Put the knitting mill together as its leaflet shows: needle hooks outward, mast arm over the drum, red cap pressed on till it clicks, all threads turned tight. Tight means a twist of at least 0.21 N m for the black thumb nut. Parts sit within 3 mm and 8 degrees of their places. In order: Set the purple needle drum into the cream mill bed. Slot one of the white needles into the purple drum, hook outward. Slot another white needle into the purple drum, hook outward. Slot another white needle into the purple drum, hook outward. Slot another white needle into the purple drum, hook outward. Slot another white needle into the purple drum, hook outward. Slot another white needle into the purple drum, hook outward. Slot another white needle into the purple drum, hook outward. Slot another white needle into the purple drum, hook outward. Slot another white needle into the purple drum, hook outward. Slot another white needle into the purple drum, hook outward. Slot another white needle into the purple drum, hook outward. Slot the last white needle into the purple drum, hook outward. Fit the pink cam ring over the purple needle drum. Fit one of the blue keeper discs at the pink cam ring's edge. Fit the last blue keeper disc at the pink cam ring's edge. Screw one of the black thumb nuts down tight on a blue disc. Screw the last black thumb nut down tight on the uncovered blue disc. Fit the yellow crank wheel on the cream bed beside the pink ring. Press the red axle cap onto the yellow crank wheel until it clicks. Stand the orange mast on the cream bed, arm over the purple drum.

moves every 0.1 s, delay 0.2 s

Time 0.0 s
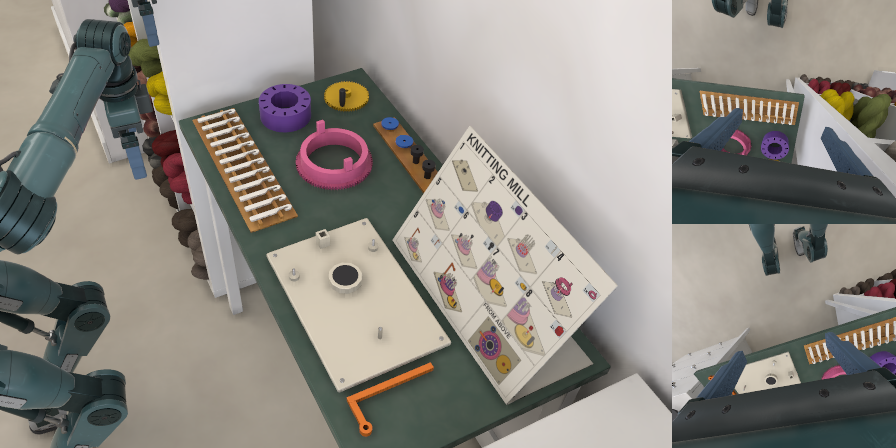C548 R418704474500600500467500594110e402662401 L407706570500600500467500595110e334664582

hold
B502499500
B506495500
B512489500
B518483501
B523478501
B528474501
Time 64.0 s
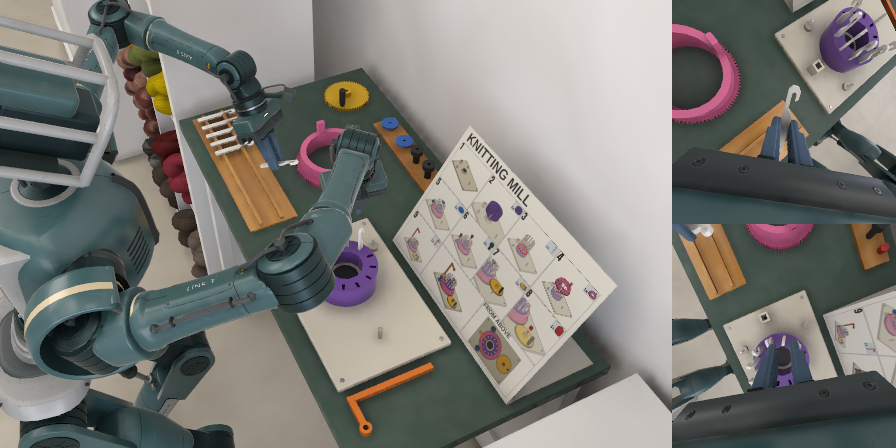C548 R507745481493594532590492544017e491685389 L475756518534587465451484414011e391703572

R488485504520453483500e505521478 L521487469496521489500
R487485504522454481500e504522478 L521487471496520489500
R487485503523456481500 L519488473496518489500
R488487503521461482500 L516489476496516491500
R490488503518467484500 L514491480497514493500
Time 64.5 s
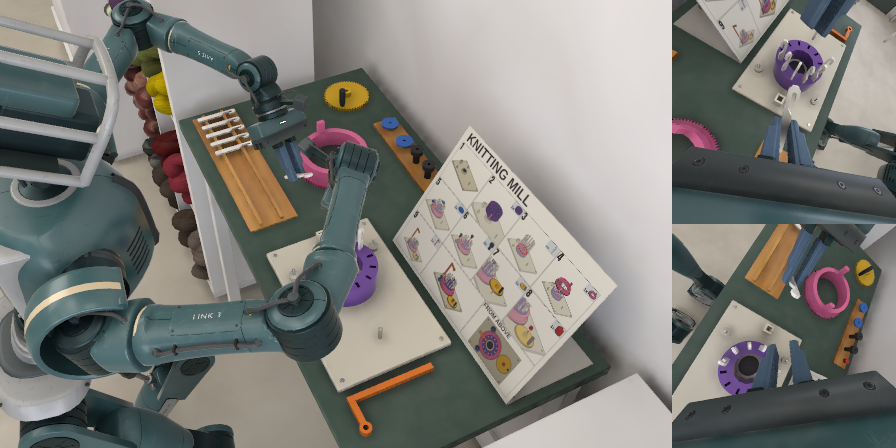C548 R501738482483583553529453583017e493693380 L485749503534578448423491437011e402703570

R493491502514476488500 L511493484498511494500
R495494501509484492500 L508495488498508495500
R496497500504491496500 L504497493
hold
hold
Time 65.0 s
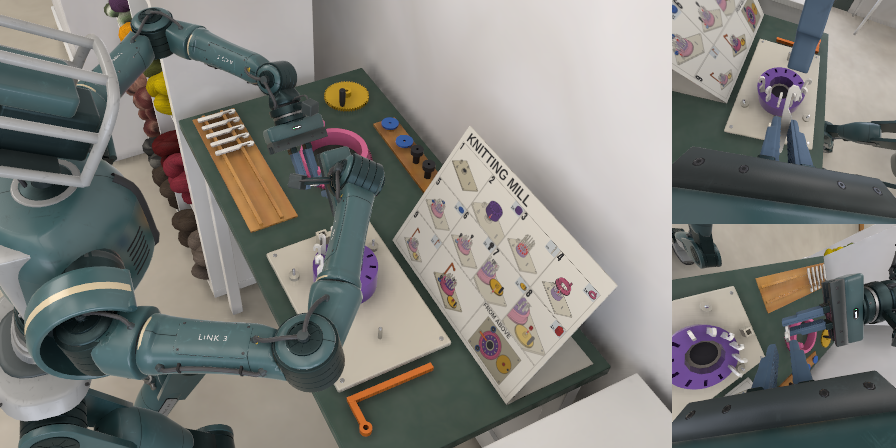C548 R497732483472571564472430566017e494703375 L492745493530571437410499457011e411706566

hold
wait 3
L500500501
hold
hold
hold
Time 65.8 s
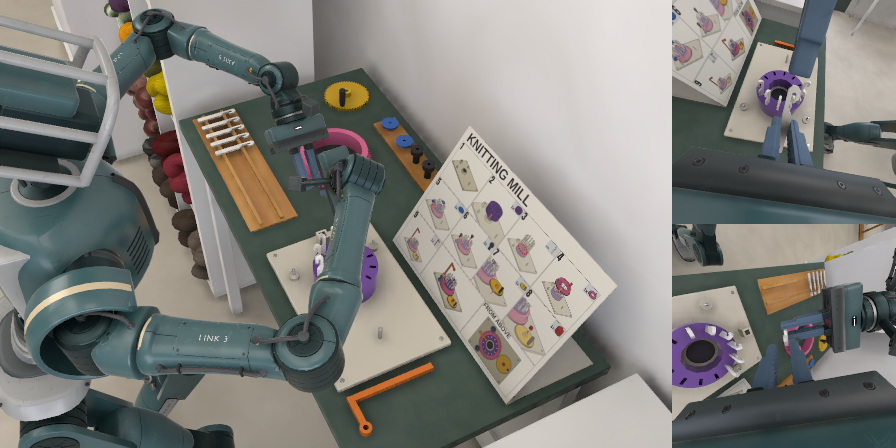C548 R496732483470571564470430564017e494703375 L492745493530571436410500457011e411706566

R497505506501500501500
R495510511
R494513512
R494510510500500500483
R496506506
hold
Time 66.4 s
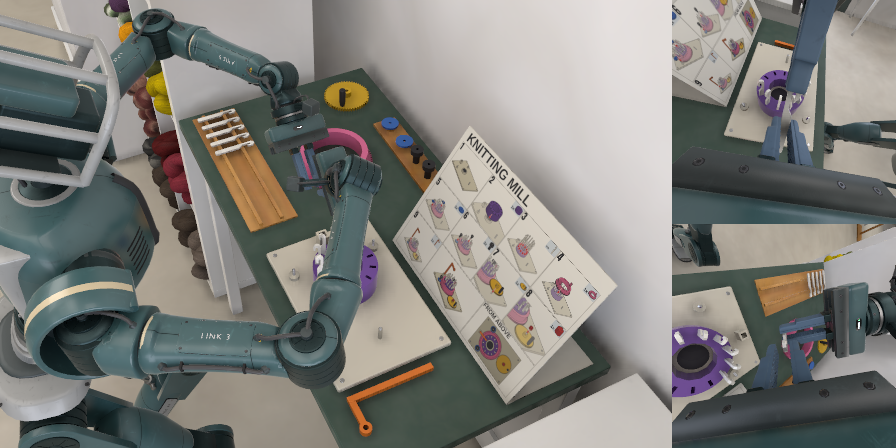C548 R494735487470570564470429564017e495705378 L492745493530571436410500457011e411706566

hold
hold
hold
L500500500500500500510
L500500500500500500509
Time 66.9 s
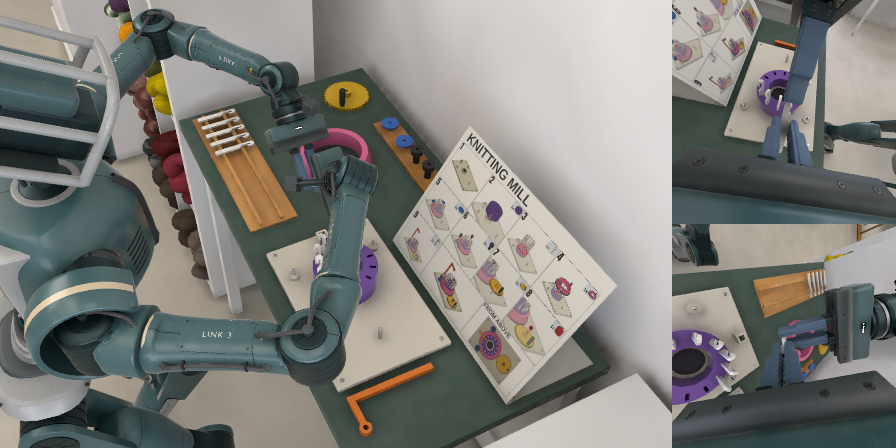C548 R493737488470570564470429564004e495706379 L492745493530571436410500457011e411706566

hold
hold
R500499500500501501500 L499499501
R502497500498505503500 L496493507
R504495499494511506500 L492488514500499500500
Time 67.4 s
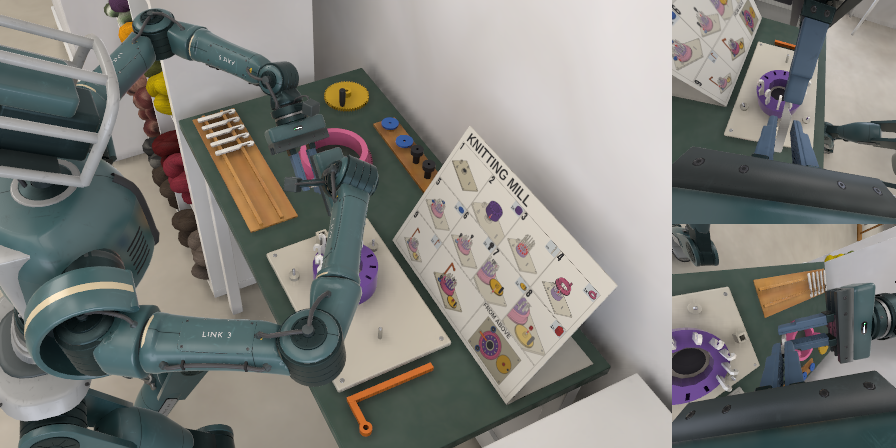C548 R493737488470570564471429564004e495706379 L492745493530571436410500457020e411706566

R508496497489522511500e497478499 L486492525502492504500
R512499494484532516500 L479501534503484509500
R514500492481539519500 L474511540504478512500
R515500492479542521500 L471518542505474514500e463496508
R516500491479545522500 L471522543505473516500e465496506
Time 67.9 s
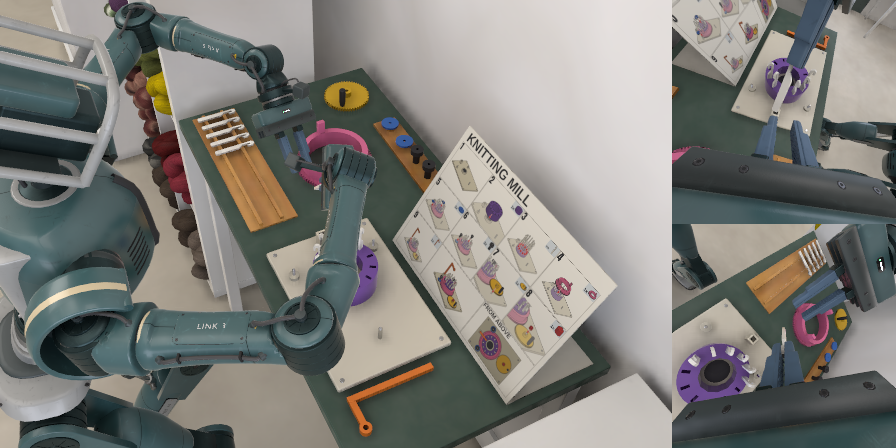C548 R497736487479577560510440580004e494698379 L485743505533575443417494444020e402704570

R515499491480546521500 L470522543505472516500
R515499491481547519500 L470522543506472516500
R515499491482548518500e491476516 L469521543506472515500
R516499490484550516500e490476517 L469520543506473515500
R516499490485551513500e489477517 L468520542506473516500
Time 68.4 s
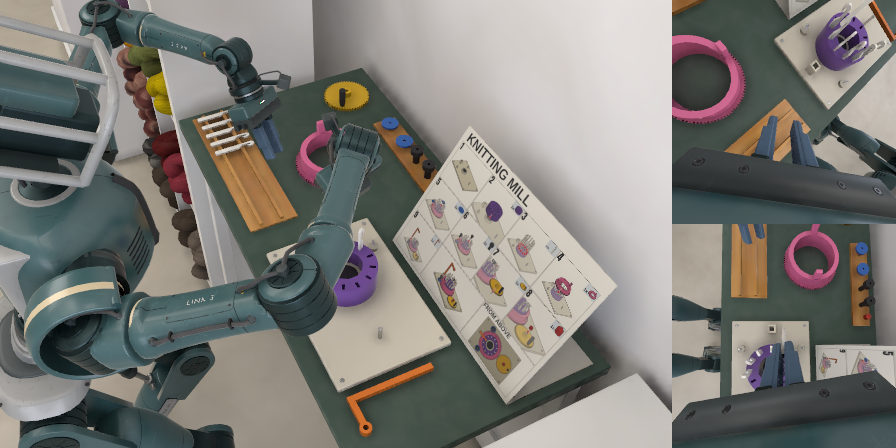C548 R505736482490590541584486552004e491684385 L469754527533589468458484411020e383704573

R515498491485552510500 L468520542505473516500
R515498491486552508500 L467521542505472516500
R515498490486552506500 L467521542506472516500
R514499490487552505500 L468521540506473515500
R513503491488547505500 L473523534505477513500
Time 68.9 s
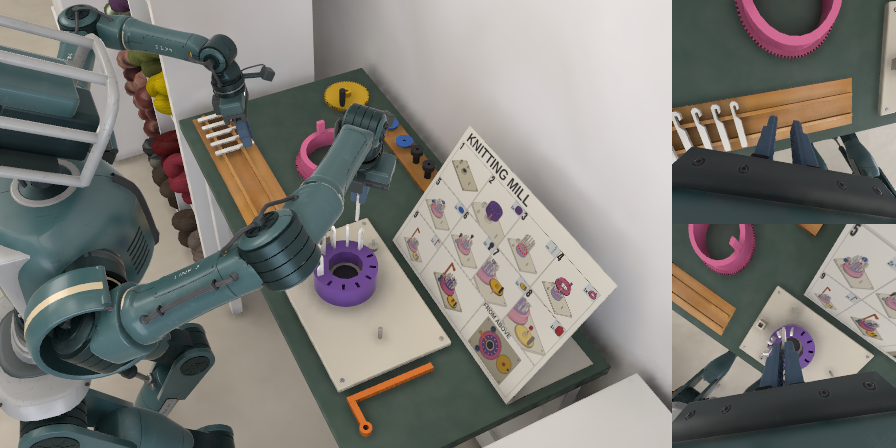C548 R514735477499598520593508463004e485673395 L452764550517598490511488401020e371707573

R510509493489540504500 L479526527504483510500
R507524495492528503500e503512516 L488525516502490506500
R504535497495516501500e508517508 L495520506501496503500
R502535498498507500500 L499510501
R501525499
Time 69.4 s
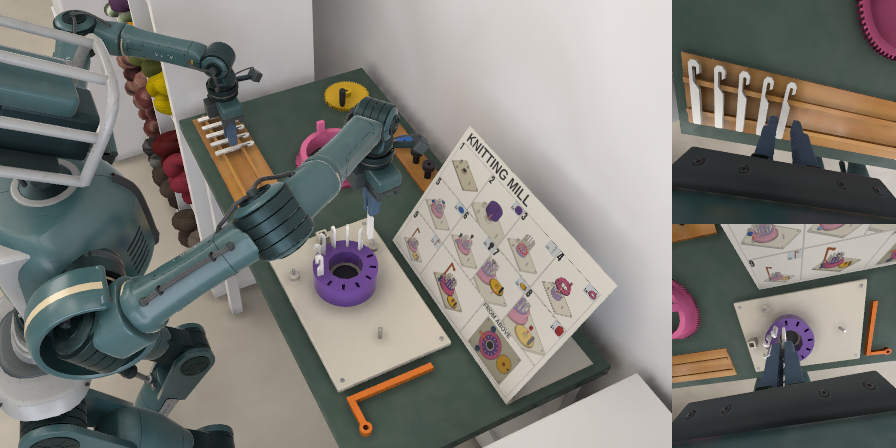C548 R519744473500600500545500411004e484675407 L441777564500600500543500410020e368710573

R500513500 L500500500
hold
hold
L500500500
hold
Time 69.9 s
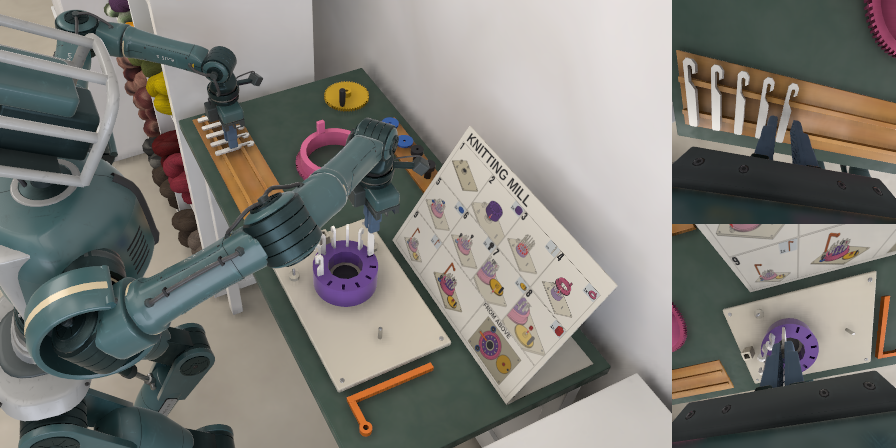C548 R519751473500600500543500410004e485678407 L441778563500600500542500409020e368710573

hold
R499501500500500501500 L500507500
R499502499 L500513499
R499504499 L500515499
R500506500 L499512499500499499480
R500507500 L499507500
R500506500 L500503500500500500500
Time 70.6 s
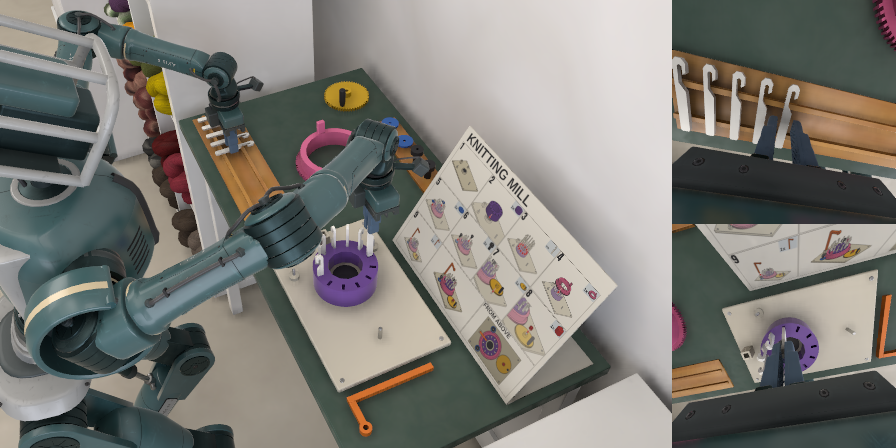C548 R519751473499600500543500410004e486678407 L441782563500600500542500409020e369711573

hold
hold
hold
R500509500 L500491500
R500518500 L501480499500501500500
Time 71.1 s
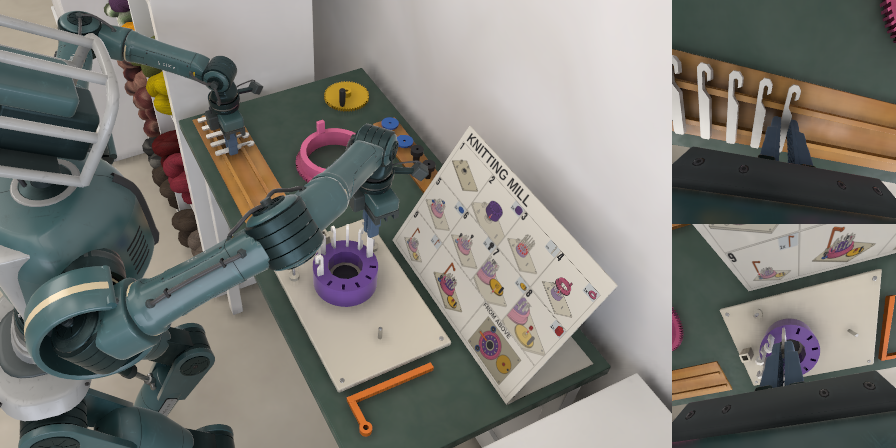C548 R519753473500600500543500410004e486679407 L441784563500600500543500410011e369711573

R500522500500501500500 L507469492499505497500
R500518499500501500510e506513498 L513464483498511494500
R500511499e505511497 L522469471496518490500
L530477462495523488500e512491501
R500500501 L533483458495526486500e518490501
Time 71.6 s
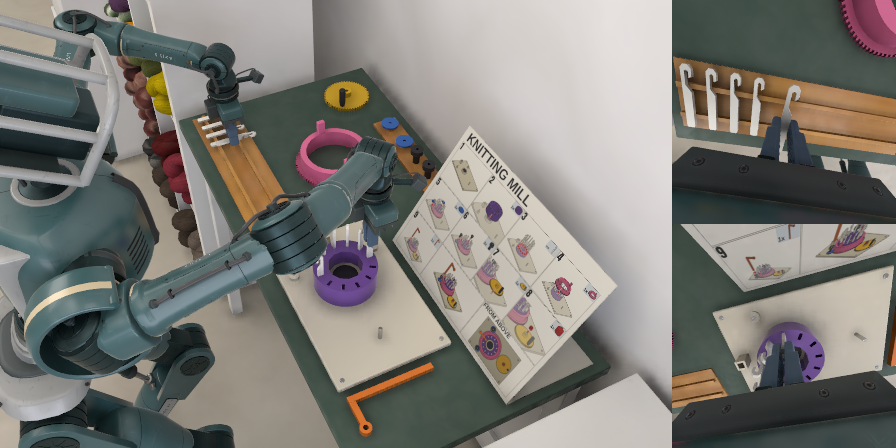C548 R519762472499600500542500409011e488684407 L445771559506600498533496406011e368709573

R500498501 L534483457495527485500
R500491500 L533484456494527485500
R498480501502500501500 L533483456494527485500
R490469505508500504500 L532483456494527485500
R481463509516500507503 L532483456495526485500
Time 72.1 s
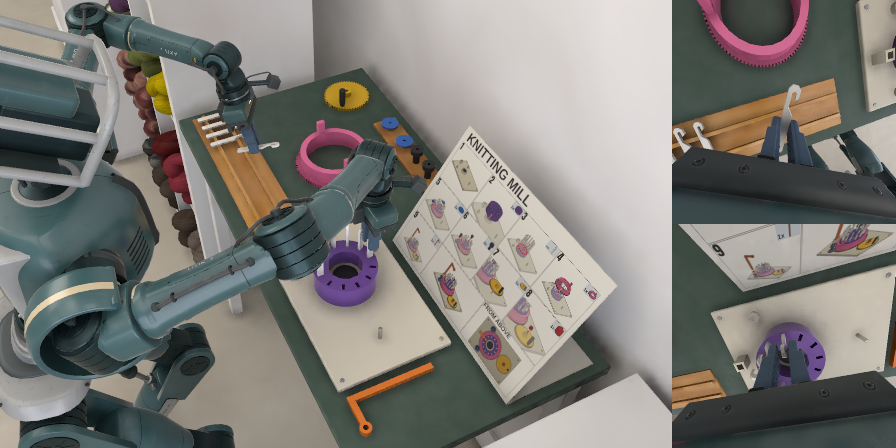C548 R519761473499600500542500409014e488684407 L460762539525595483489485402011e376706573

R471462514526500512500 L532483455495526485500e531495497
R464464518533500515500 L532483455494527485500e532496496
R464467518534500516500 L531483456494527485500e534498494
R468471515530500514500 L530483457494526485500
R476478511523500511500 L528483459495524486500
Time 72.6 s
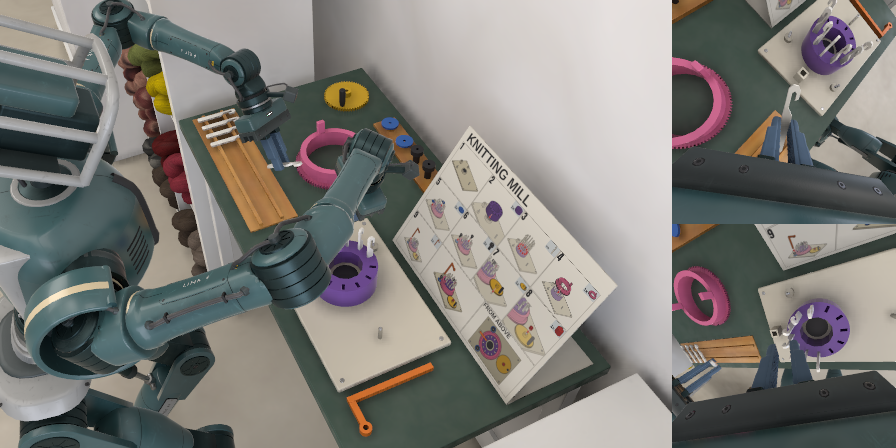C548 R508743478484593534539537416017e489680390 L477754515534584459440486421011e392703572

R484485508515500507500 L524486463496522488500
R492492505508500504500 L518489472496517490500
L512493482497511493500
L506496492498506496500
L502499497500502499500
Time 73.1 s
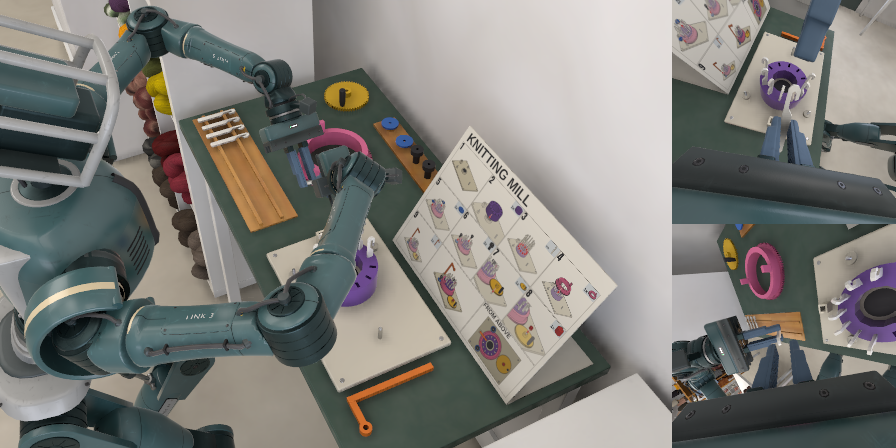C548 R497732483471571564530570435017e491687376 L490746495531573438412498453011e409706567

hold
hold
hold
hold
R497506505500499500500
R494512511501499500500
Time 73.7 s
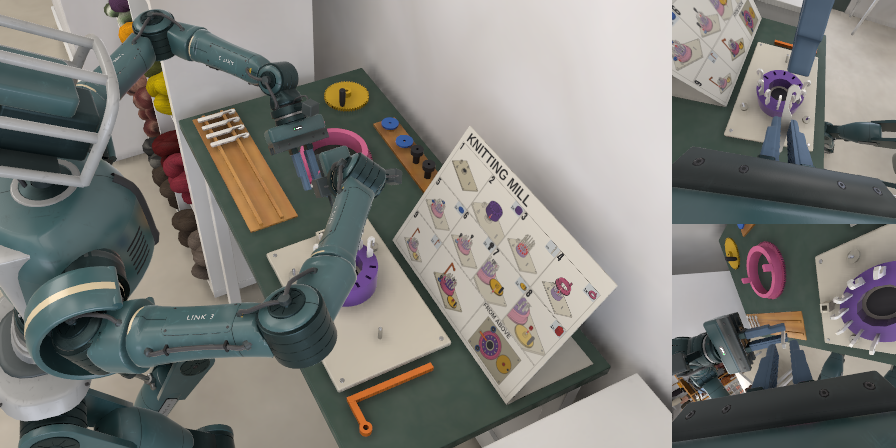C548 R496732484470571564530571436017e491688376 L492745493530571436409500458011e411706566

R494513513
R495511511501500500483
R497507506
hold
hold
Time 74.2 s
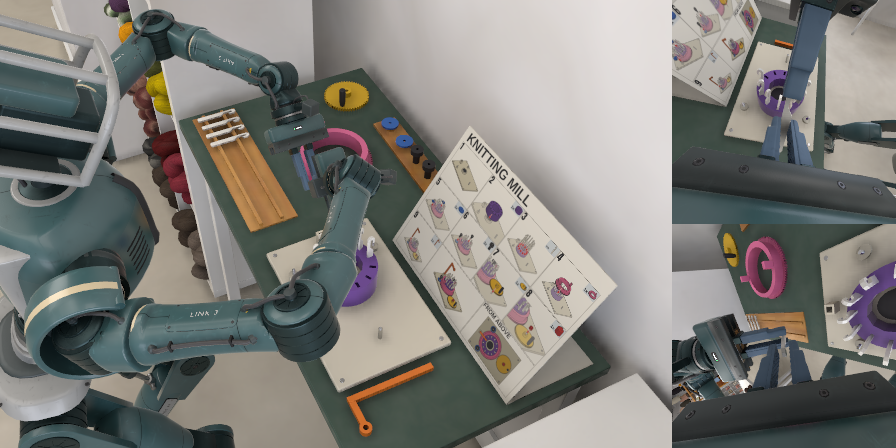C548 R494737488470570565530571437011e492690379 L492745493530571436409500458011e411706566

L500499500499500500510
L500499500499500500509
hold
L500500500
R500499500500499500500 L500499501
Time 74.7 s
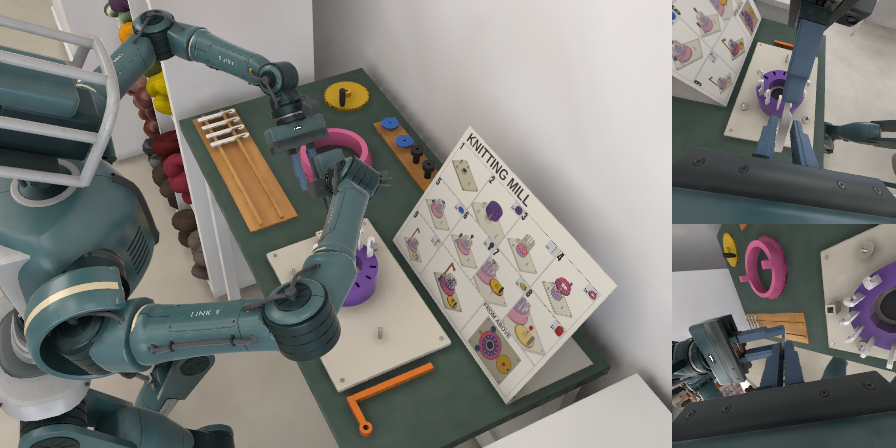C548 R494738488470570565530571437004e492690380 L492745493530571436409500458020e411706566

R502499498500494496500 L497493508
R505499496500488491500 L492488516501498501500
R508499492500478484500 L483493528502491505500
R511499489500469477500 L476502538504483509500e464491511
R515499487500463472500 L472512544505477513500e458492511
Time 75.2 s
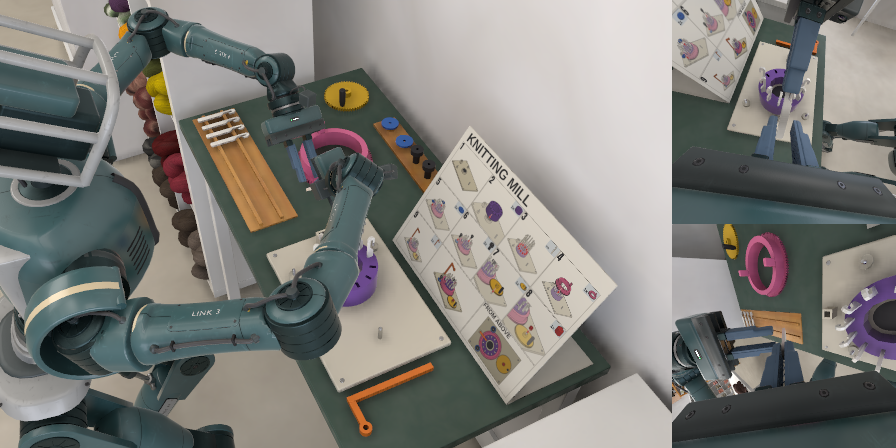C548 R495737487468573561544568442004e493691380 L490742498531571437411499455020e408706568

R517498485500459470500 L470518546505474514500e460498508
R518498484500456470500e498494512 L469521546505474515500e462502507
R518498485500455472500e498493512 L468521546505474515500e464503504
R519498485499453474500 L468521547505473515500e467505502
R519497484498452476500 L468521547506473515500e469506501
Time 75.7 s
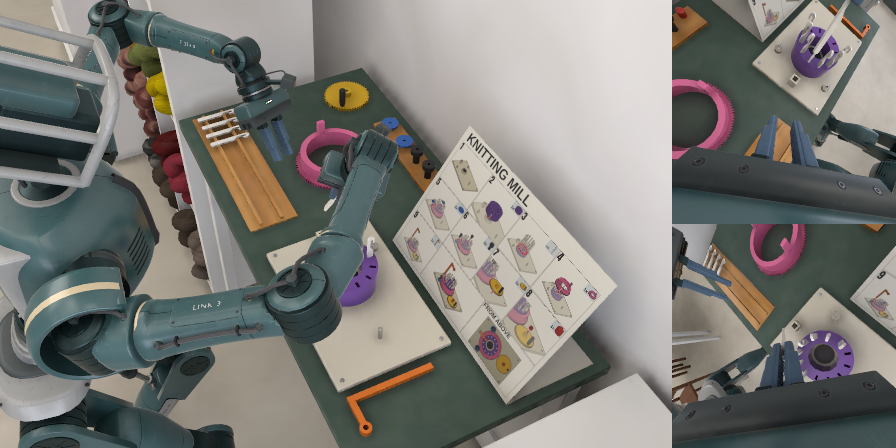C548 R503736480473588540595531496004e493690386 L475749521535584458439486422020e388704573

R518497484496451479500 L467521546506473516500e472506500
R518497484495450482500 L467520546506473516500e476506499
R519497485494450484500 L467520546505473515500
R518498485493451485500 L466520546505473515500
R516502487493456486500 L465520545506473516500
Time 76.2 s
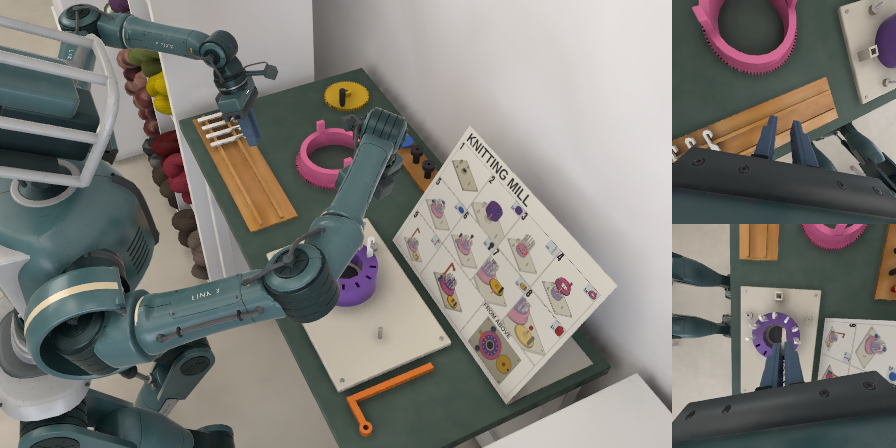C548 R513735472485598516568499573004e492688393 L457760545525595482489485402020e372707573

R514510489494463489500 L466520544506474515500
R510525493496475493500 L471523539505477513500
R506536496497487496500 L476526532504481511500
R503534499499495498500 L485525519503489507500
R501524500 L494521508501495503500
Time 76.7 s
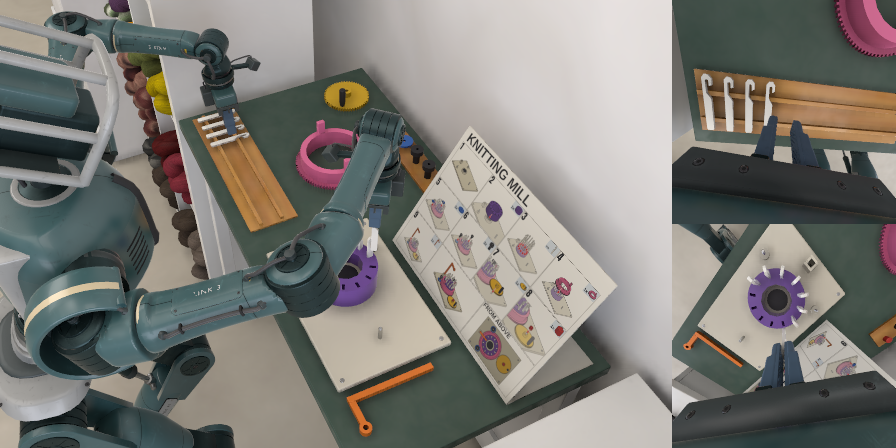C548 R520742466499600500510500600004e492689396 L440771567505600498536497407020e364710572

R499513500 L499512502
hold
hold
hold
hold
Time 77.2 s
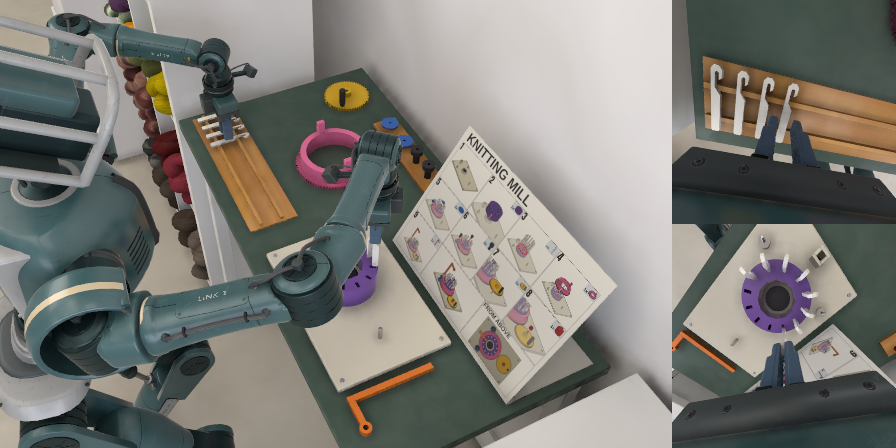C548 R520750466500600500508500600004e494694395 L438778571500600500543500410020e364711572

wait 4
R499501499500500501500 L500506499
R498502499 L500512499
R499504500500500501500 L500515500
R500506500 L500513500501500500480
R500507500
R500506500 L500502500500501500500
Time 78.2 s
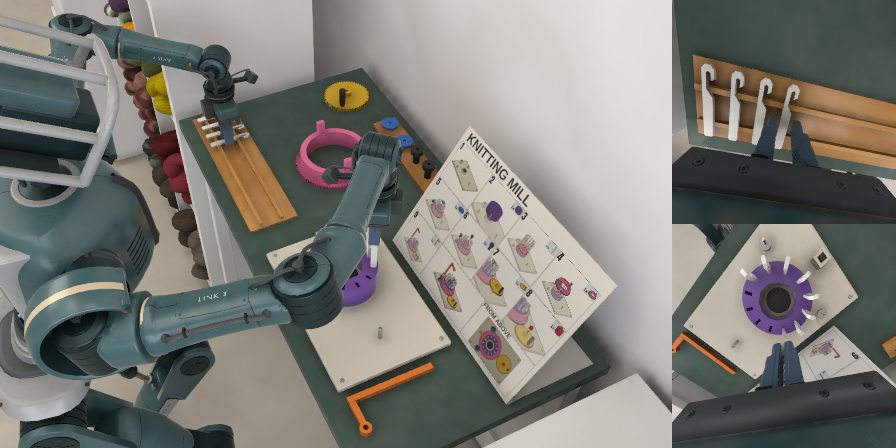C548 R520752466499600500507500600004e494695395 L438784571500600500543500410015e365712572

R500504500
hold
hold
hold
R500509500e500500500 L500492500
R500517500 L501483499
